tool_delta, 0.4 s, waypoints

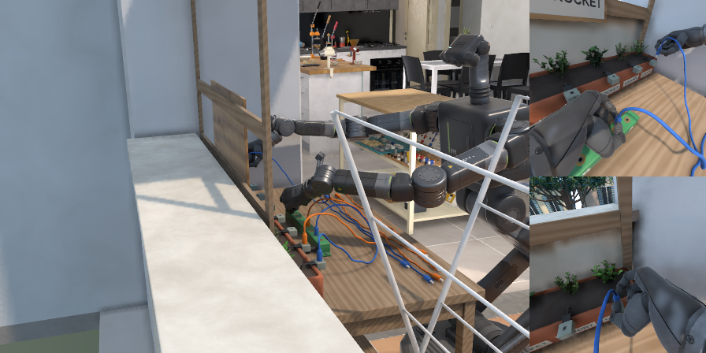R -92 559 2085, -25 74 -62, -93 -1 35, 2, tips 17 35 106, 21 58 108, 7 45 62, -10 44 56, -23 42 51. L 85 623 1822, 12 73 67, 98 -1 -18, 0, tips 18 -38 105, 18 -62 108, 6 -45 62, -10 -42 56, -22 -42 51. Base. Camera 685, -1 27 96, 100 4 0

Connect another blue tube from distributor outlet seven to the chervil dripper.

R499500503502499502498t503509495i499489493m500500500l501500500 L498500501500500500499t502482487i504521486m500500500r500500500l501501501 B500500500
